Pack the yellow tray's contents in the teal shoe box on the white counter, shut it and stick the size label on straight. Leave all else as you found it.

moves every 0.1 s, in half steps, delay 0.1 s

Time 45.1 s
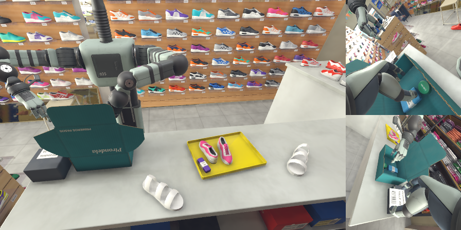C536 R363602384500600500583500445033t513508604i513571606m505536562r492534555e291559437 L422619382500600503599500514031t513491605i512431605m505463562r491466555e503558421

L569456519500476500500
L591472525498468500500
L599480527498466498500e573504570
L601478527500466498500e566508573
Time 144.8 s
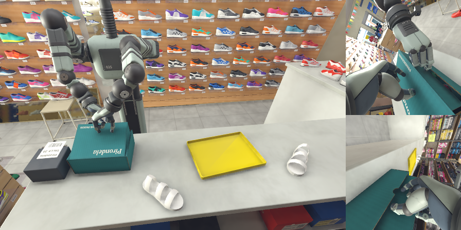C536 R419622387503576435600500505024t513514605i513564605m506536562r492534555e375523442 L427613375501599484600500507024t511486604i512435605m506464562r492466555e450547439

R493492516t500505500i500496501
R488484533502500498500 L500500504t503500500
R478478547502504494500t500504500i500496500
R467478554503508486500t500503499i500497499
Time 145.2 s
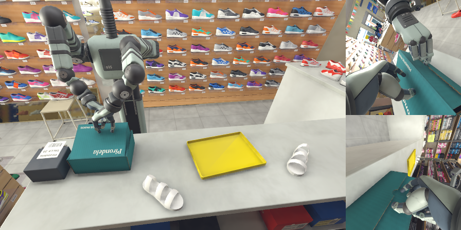C536 R416619393504577436600498504018t513518605i513561606m506536562r492534555e373519445 L428613375501599485600500507024t513486604i512436605m506464562r492466555e450547439

R452484540505514470500t500508498i501492498m500500499r500500499 L500504506
R441492517508520456500t500501500i500499500m499500500r500500501 L500510506500498500500
R434498505509524448500t500502500i500497500r500499500 L498518504500496498500
R432500501509526444500t499497501i499502501m500500501r500500501 L500524504t500500501e498502502
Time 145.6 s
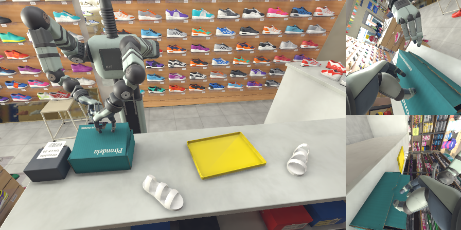C536 R402617398521576439592464487012t513522604i513557605m505536562r492534555e350525438 L428616376502599485600500508024t514486604i512436605m506464562r492466555e448548439

R434498503509526444500t500498501 L502526508500498500500e502500502
R436498505509526446500 L503522512t499499501e502504498
R440500505509526446500i500501500e375606512 L501522512e502508498
R440504501509526444500e370616536 L501522510t499500500e504510496
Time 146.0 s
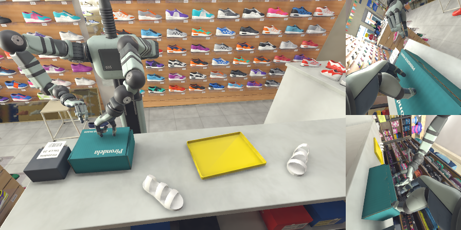C536 R389618398539569439566433466015t513520605i513559605m505536562r492534556e321547436 L428621377501599485600500509023t513486605i512436605m506464562r492466555e448547439

R442508491509526444500e392618547 L502520506t500500499e506510496
R447514483509526444500e421614548 L502518504e508512494
R453520474509524446500e454608538 L504514504e508508496
R460526464511524446500e481600525 L504512504e508506496
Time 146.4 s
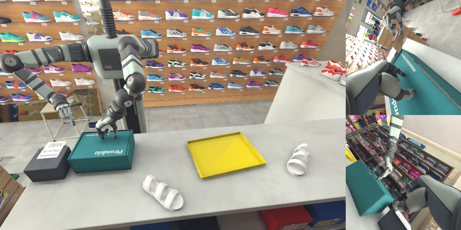C536 R378620394551556435530417453015t513520605i513559605m505536562r492534556e303572446 L427624377502599484600500509024t512486604i512436605m506464562r492466555e448548439

R464532458511526446500e499596516 Li501499500e508508496
R466532458511526446500e507588514 L504514502t502500500
R470526466508520454500e511572513
R479518477506514468500e512550509
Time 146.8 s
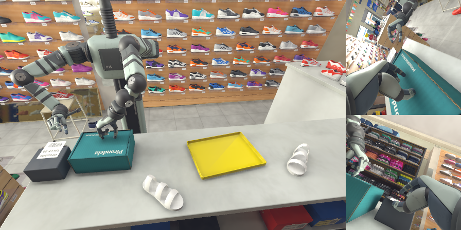C536 R370626385558540429489417445015t513520605i513559605m505536562r492534556e303590449 L427624377501599484600500509024t512486604i512435605m506464562r492466555e449548439

R491510488503510484500e508528504
hold
R504500500500500500500
Lt502500501
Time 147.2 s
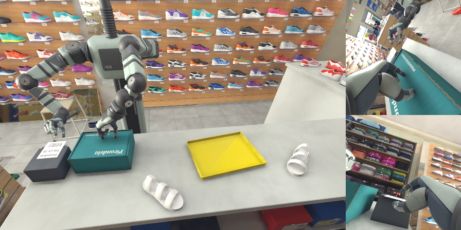C536 R368627383558536427480419444015t513520605i513559605m505536562r492534556e304594450 L427624377502599484600500509024t512486604i512435605m506464562r492466555e449548439

Li501500501
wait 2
R502500498
R504500496 Lt502500500i501499500
hold
Lt503500500
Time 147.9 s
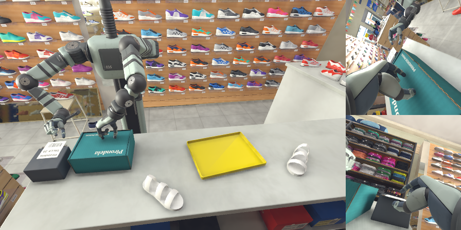C536 R369628383558536427480419444015t513520605i513559605m505536562r492534556e305594450 L427624377501599484600500509024t512486604i513436605m506464562r492466555e449548439

L502514504
hold
R502500496t500501500i500499500 L504506504t503500501
R503500488 L506494504e512492501
R503502480e502506500 L516478495502498504500e536490496
R503504472e502510504 L537466476505492510500t501500500e575510488
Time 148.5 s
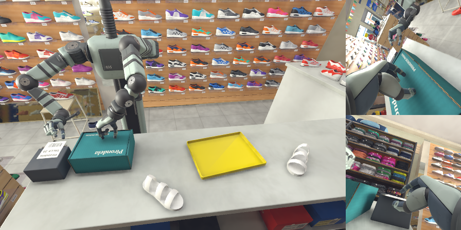C536 R369628379558536427480419444014t513521605i513558605m505536562r492534556e305594449 L429622376501599485600501509024t515486605i513435606m506464562r492466555e452546439

R503504472e504510500 L550466466509488512500t498500500i499501500e593538481
R507500480e504506498 L550478466509490512500t498500499e591558485
R505500486 L542488468507492510500e583576488
R500500490 L538490468505490510500
